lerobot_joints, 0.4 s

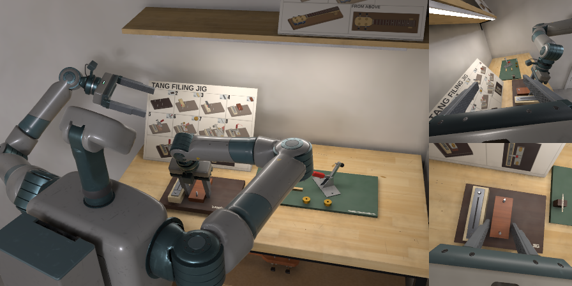R joints 90 7 -97 109 -112 83 88, 549 102 40, 33 10 -94, 28 -96 0, 62. L joints 43 63 -12 104 117 -68 141, 609 326 304, 42 -84 -34, -90 -42 -8, 128. Torso joints 687. Base. Camera -518 -696 1114, 69 47 -55, 53 -85 -6
{"right_j1.pos": 90.5, "right_j2.pos": 7.1, "right_j3.pos": -96.5, "right_j4.pos": 109.4, "right_j5.pos": -112.2, "right_j6.pos": 82.5, "right_j7.pos": 88.5, "right_grip.pos": 48, "left_j1.pos": 43.3, "left_j2.pos": 63.3, "left_j3.pos": -12.3, "left_j4.pos": 104.5, "left_j5.pos": 117.5, "left_j6.pos": -67.8, "left_j7.pos": 141.2, "left_grip.pos": 100, "t1.pos": 687.4, "forward.pos": 0.0, "left.pos": 0.0, "turn_left.pos": 0.0}

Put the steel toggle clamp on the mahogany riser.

{"right_j1.pos": 94.4, "right_j2.pos": 12.7, "right_j3.pos": -91.9, "right_j4.pos": 109.8, "right_j5.pos": -107.0, "right_j6.pos": 84.6, "right_j7.pos": 88.1, "right_grip.pos": 48, "left_j1.pos": 43.4, "left_j2.pos": 63.2, "left_j3.pos": -12.4, "left_j4.pos": 104.5, "left_j5.pos": 117.4, "left_j6.pos": -67.8, "left_j7.pos": 141.2, "left_grip.pos": 100, "t1.pos": 687.4, "forward.pos": 0.0, "left.pos": -0.2, "turn_left.pos": 0.0}
